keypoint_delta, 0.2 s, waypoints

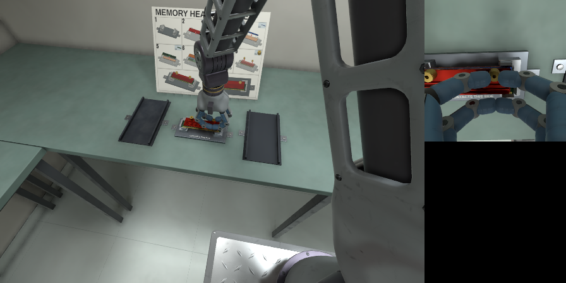R 3 506 436, 0 100 0, 98 0 -18, 7, tips 19 -12 131, 18 11 131, -18 6 130, -18 -6 130. Camera 546, 0 81 59, 100 0 0

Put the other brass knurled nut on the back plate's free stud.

R492500503511500507489500493t500505497i500491495m500492495r500508495
